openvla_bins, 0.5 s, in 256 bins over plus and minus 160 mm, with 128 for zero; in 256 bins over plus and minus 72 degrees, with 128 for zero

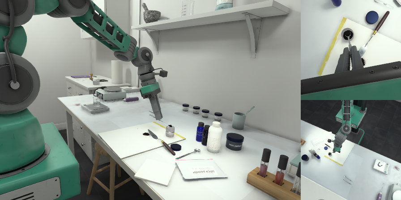R 37 71 798, 28 95 12, -31 21 -93, 8. Camera 348, 4 -97 -24

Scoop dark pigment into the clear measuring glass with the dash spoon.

125 124 128 124 131 115 0
